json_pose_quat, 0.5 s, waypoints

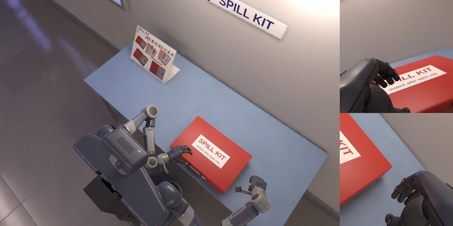R 441 -486 1061, 0 0 -100, 94 34 -1, 31, tips 15 24 124, 21 69 126, 4 70 125, -13 70 122, -27 72 110. L 341 -108 996, 43 -50 -75, -87 1 -50, 55, tips 15 -12 125, 21 -82 126, 4 -82 125, -13 -82 122, -27 -84 109. Base. Camera 12 -348 2393, 31 34 -89, 68 -73 -4
{"right": {"position": [0.441, -0.486, 1.061], "rotation": [0.001, -0.575, -0.818, 0.002], "gripper": 0.031, "thumb": [0.015, 0.024, 0.124], "index": [0.021, 0.069, 0.126], "middle": [0.004, 0.070, 0.125], "ring": [-0.013, 0.070, 0.122], "little": [-0.027, 0.072, 0.110]}, "left": {"position": [0.341, -0.108, 0.996], "rotation": [0.001, 0.611, -0.709, 0.353], "gripper": 0.055, "thumb": [0.015, -0.012, 0.125], "index": [0.021, -0.082, 0.126], "middle": [0.004, -0.082, 0.125], "ring": [-0.013, -0.082, 0.122], "little": [-0.027, -0.084, 0.109]}, "base": [0.000, 0.000, 0.000]}

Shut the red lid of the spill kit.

{"done": true}
